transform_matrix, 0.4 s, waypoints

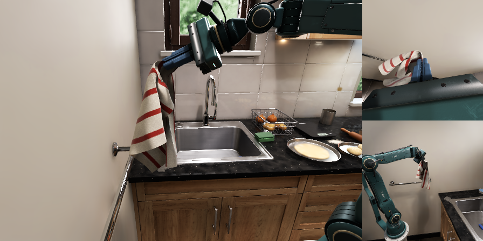R 432 78 1356, 82 39 -41, 55 -37 74, 2. Camera 81 430 1404, 61 -70 -38, -75 -66 0
matrix: -0.138 0.554 0.821 0.432 0.841 -0.373 0.392 0.078 0.523 0.745 -0.414 1.356; gripper: 0.002

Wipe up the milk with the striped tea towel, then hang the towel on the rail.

matrix: -0.425 0.506 0.751 0.399 0.831 -0.111 0.546 0.116 0.359 0.856 -0.373 1.416; gripper: 0.000
